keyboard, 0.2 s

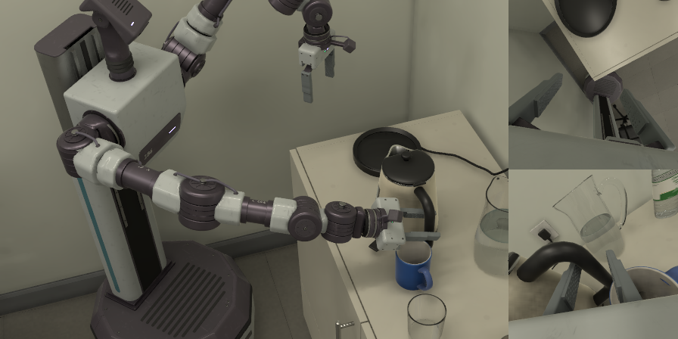R 281 1318 1167, 96 26 11, 4 28 -96, 43. L 50 1212 1570, 0 100 0, -52 0 -85, 104. Camera 1444, -7 69 72, 100 9 0

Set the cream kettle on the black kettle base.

R> d8 f2 w1 i2 e1 x25
